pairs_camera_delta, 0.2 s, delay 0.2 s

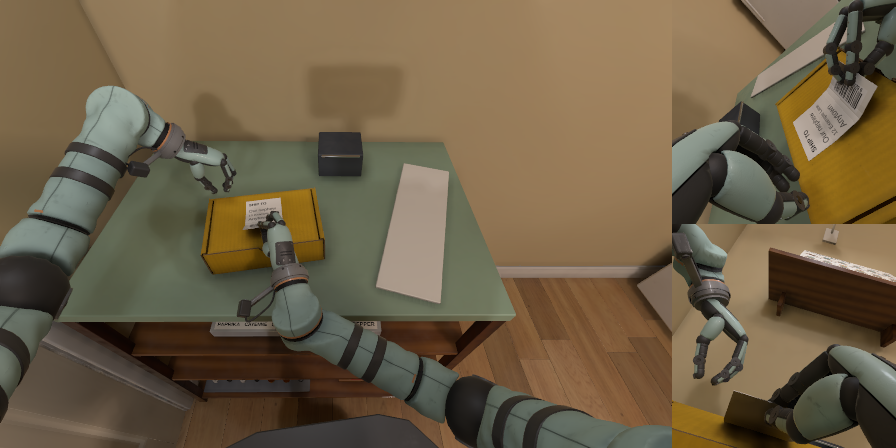R -142 4 578, -51 -33 79, 17 -94 -29, 0, tips 13 36 103, 18 41 105, 3 45 104. L -244 -77 618, 0 65 76, -93 28 -24, 11, tips 13 -28 105, 18 -51 105, 3 -51 106. Base. Camera 542, 1 -65 -76

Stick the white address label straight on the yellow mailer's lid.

R: position x=+0 y=+1 z=+1 rotation rx=-0.1 ry=+0.0 rz=+0.0 thumb thumb_x=+8 thumb_y=+22 thumb_z=-11 index index_x=-2 index_y=-19 index_z=-10 middle middle_x=+0 middle_y=-7 middle_z=-4 | L: position x=+4 y=+1 z=+0 grip=-1 thumb thumb_x=+0 thumb_y=+0 thumb_z=+0 index index_x=+0 index_y=+0 index_z=-1 | base forward=+0 left=+0 turn_left=+0.0
